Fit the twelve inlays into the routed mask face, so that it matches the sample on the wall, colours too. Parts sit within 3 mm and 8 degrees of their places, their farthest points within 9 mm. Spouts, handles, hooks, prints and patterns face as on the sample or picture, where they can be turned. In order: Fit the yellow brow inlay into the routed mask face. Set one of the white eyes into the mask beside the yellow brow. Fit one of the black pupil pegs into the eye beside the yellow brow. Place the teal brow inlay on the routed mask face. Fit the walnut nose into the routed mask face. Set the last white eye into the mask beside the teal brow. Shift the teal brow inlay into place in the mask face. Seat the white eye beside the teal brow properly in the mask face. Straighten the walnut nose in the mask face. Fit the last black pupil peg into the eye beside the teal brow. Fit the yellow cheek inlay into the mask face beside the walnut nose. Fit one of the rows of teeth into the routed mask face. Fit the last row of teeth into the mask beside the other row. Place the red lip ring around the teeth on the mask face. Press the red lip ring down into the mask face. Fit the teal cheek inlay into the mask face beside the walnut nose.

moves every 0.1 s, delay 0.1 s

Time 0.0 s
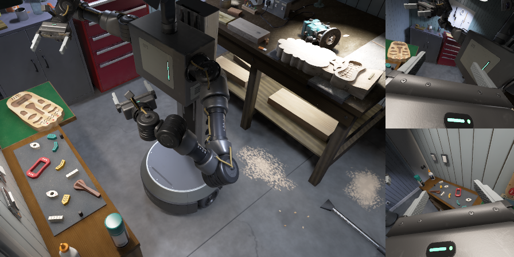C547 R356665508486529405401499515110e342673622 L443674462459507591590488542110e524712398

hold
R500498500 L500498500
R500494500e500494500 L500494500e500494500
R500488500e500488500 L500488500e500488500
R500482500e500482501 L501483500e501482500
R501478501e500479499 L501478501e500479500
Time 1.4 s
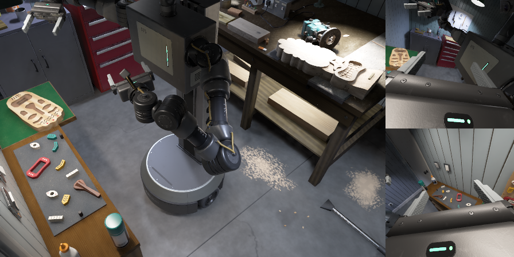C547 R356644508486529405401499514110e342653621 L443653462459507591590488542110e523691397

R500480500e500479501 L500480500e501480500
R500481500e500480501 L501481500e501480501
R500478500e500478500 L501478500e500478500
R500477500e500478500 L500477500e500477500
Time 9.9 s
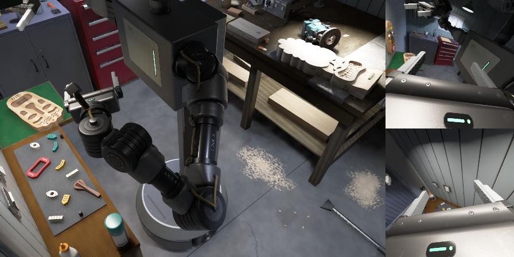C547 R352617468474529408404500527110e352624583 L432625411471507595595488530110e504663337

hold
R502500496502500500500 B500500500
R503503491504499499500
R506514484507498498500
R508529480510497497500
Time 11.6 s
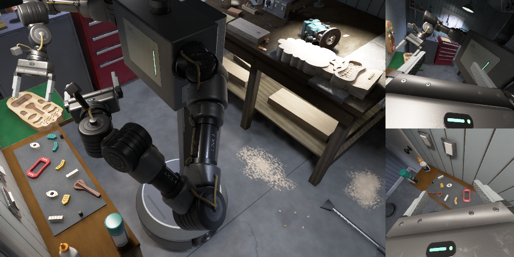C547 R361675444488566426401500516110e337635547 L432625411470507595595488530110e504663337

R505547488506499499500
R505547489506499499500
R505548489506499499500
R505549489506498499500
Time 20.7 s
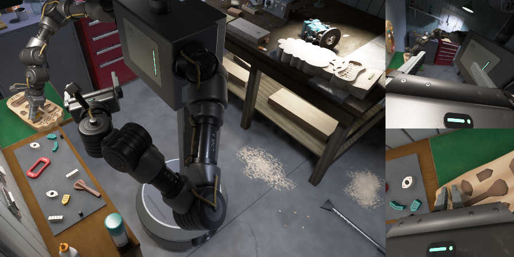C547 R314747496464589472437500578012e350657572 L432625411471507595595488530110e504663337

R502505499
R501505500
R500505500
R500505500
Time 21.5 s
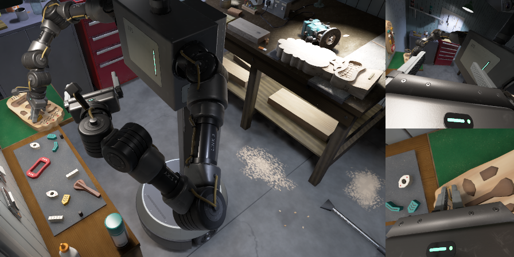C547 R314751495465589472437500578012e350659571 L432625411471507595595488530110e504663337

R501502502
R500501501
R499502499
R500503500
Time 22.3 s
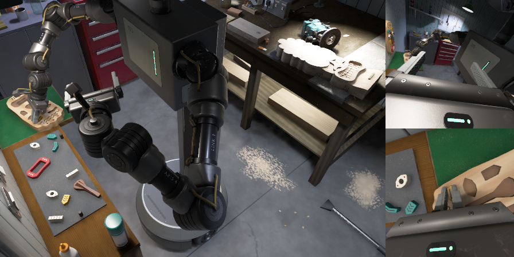C547 R314753496464589472437500578012e350660570 L432625411471507595595488530110e504663337

hold
hold
R501502500500500499510
R500500500
R500499500
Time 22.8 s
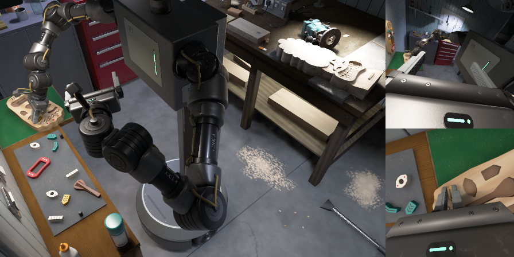C547 R314753496464589471437500578015e350660570 L433625411471507595595488530110e504663337

R500498500
R501492500
R501485499
R503475494500501500500
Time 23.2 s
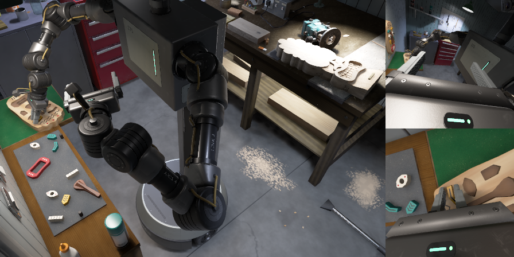C547 R314752496465589472437500578022e350660570 L432625411471507595595488530110e504663337

R506470487500503500500
R513471473501505499500
R520478460501507499523
R524486452501509499500e482506446
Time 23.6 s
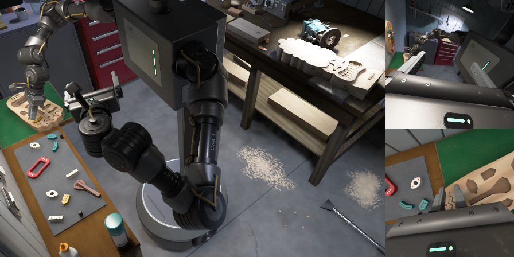C547 R317742491464589473440500580022e348657568 L432625411471507595595488530110e504663337

R525492449501510498500
R525495449502510498500
R526497450502510498500e490503427
R526498450501510498500e492490424
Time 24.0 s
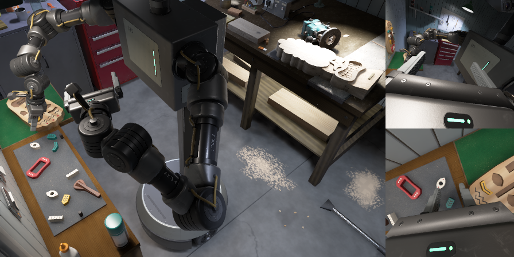C547 R327738471463590479451500587045e341660545 L432625411471507595595488530110e504663337

R526499451501510498500e496481422
R526500450501510498500e502477420
R526500450501510499500e509476421
R524501453501509499500e515475426
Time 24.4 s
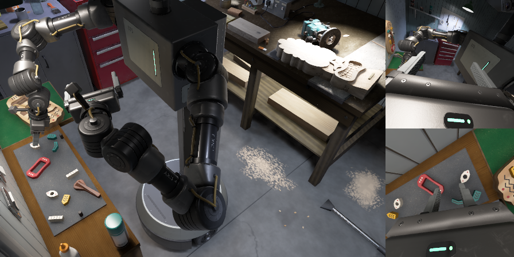C547 R337737451463592485463501593045e340654514 L432625411471507595595488530110e504663337

R523501457501509498500e519474433
R522502459501508498500e523479440
R522502459500508498500e527485445
R522503458500508498500e530495450
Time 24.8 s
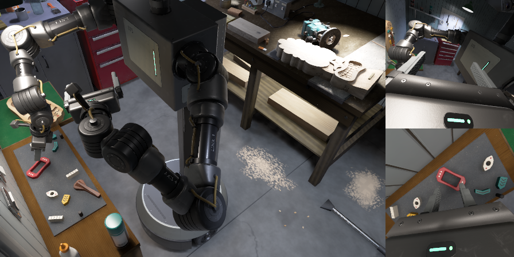C547 R345738435463592490474500596045e347644487 L432625411471507595595488530110e504663337

R521503458500508499500e532502455
R522506458500508499500
R523508459500508498500
R520511464500507498500
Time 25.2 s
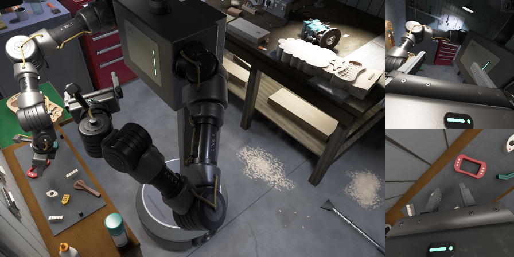C547 R355739416464593495486500599045e360645468 L432625411471507595595488530110e504663337

R516513470500505499500
R510514480500504500500
R507514487
R503511494499501500500
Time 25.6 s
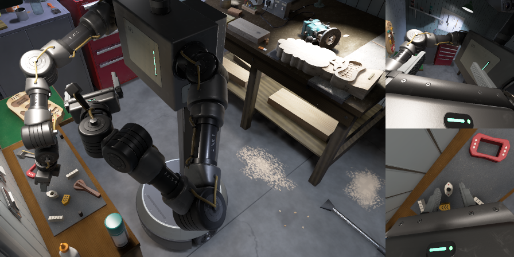C547 R362744404466594499494499600045e374650456 L432625411471507595595488530110e504663337

R502507497
R500503499
R500502500500500500500
hold
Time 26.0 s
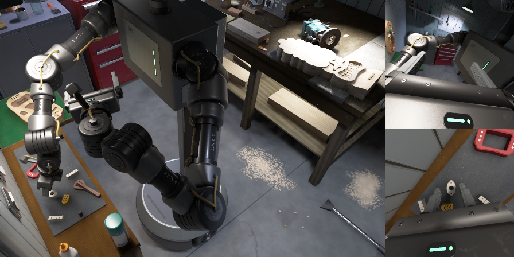C547 R363748402466594498495500600045e377653455 L432625411471507595595488530110e504663337

R500500500
hold
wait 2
R500504500
R500510500
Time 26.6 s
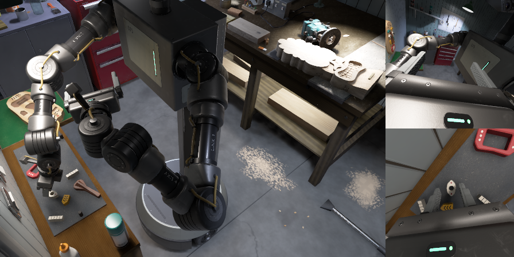C547 R363748402466594498495500600045e377653454 L432625411471507595595488530110e504663337

R500515500
R500517500
R500516500
R500513500
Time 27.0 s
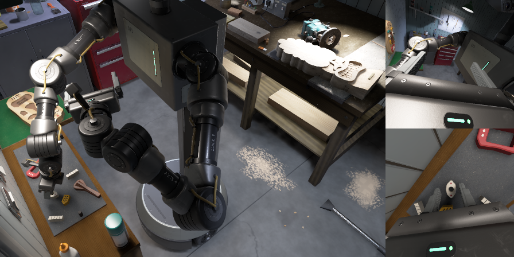C547 R362753402466594499495500600045e379657454 L432625411471507595595488530110e504663337

R500509501
R500506500
hold
R500502500
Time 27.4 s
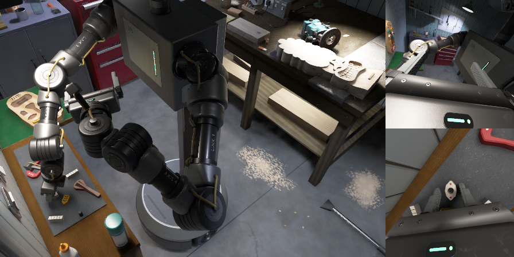C547 R363757402466594498495500600045e381660454 L432625411471507595595488530110e504663337

hold
R500500501500500500460
R500499500500500500460
R500499500500500500460
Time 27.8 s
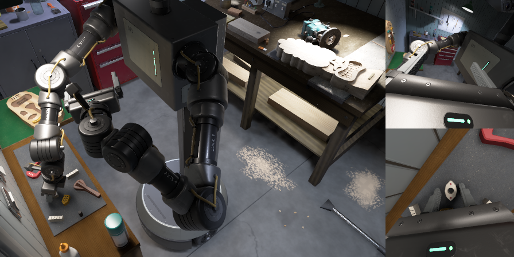C547 R363758402466594498495500600043e381660454 L432625411471507595595488530110e504663337

R500500500500500500472
hold
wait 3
R500492500
R500483501
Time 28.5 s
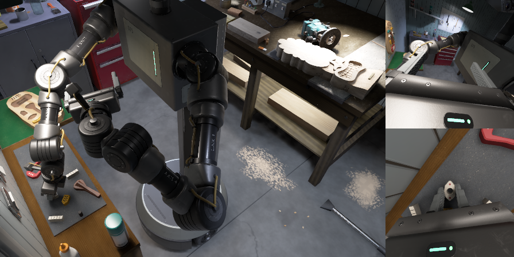C547 R363758402466594498495500600027e381660454 L432625411471507595595488530110e504663337

R497471504500499500500
R494464511500497500500
R487464524500492500500
R480469537500488499500e451468536
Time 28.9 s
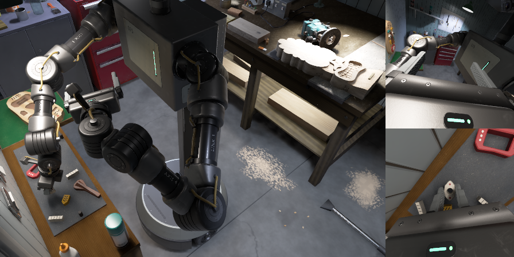C547 R362748403465594498493500600027e374653456 L432625411471507595595488530110e504663337

R474478547500486499500e448473548
R473485550501485499500
R472491552501484500500
R472493551501484500500
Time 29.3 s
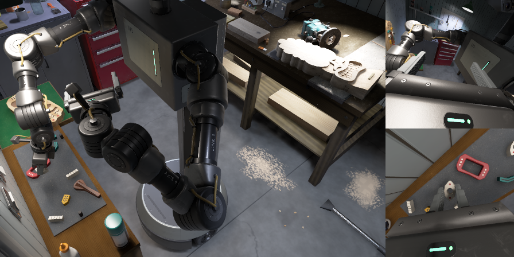C547 R353738420467594491475500597027e355642474 L432625411470507595595488530110e504663337

R472496552500484500500
R473497552500484499500
R473498552500484500500e477491567
R472498552500484500500e483491568
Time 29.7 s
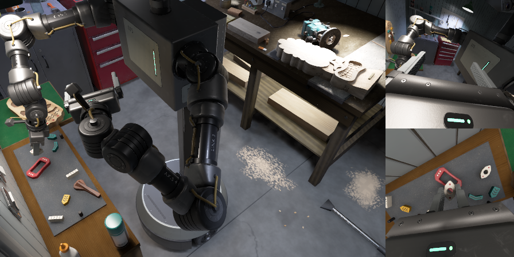C547 R343736438469594485457500590027e341638499 L432625411470507595595488530110e504663337

R473499551500484500500e488493569
R473499551500483500500e493493570
R474501548500484500500
R476502546500485500500
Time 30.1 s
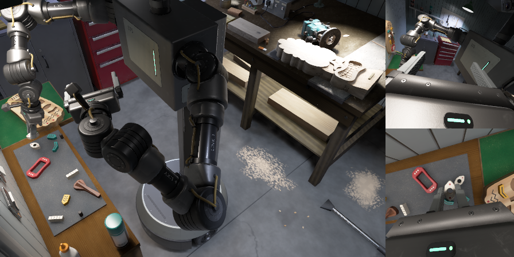C547 R330735461473594478436500576027e336635526 L432625411471507595595488530110e504663337

R477502543500486500500
R477502543500487500500
R477504543500487500500e511507549
R478506543500487500500e512507545
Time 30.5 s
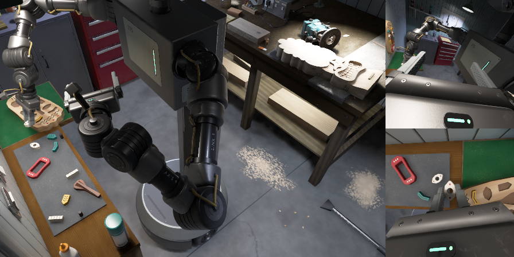C547 R321736479478594473422500562027e338634548 L432625411471507595595488530110e504663337

R478510544500486500500e511505535
R478513541500486500500e510505527
R481518535500489500500e509511521
R486521527500492500500e506514512
